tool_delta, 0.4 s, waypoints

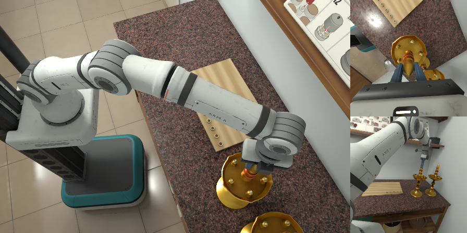R 206 720 209, 0 100 0, 98 0 -20, 30. Base. Camera 1060, -2 89 45, 100 2 0

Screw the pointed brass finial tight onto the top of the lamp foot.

R502499500500500604489 B500500500
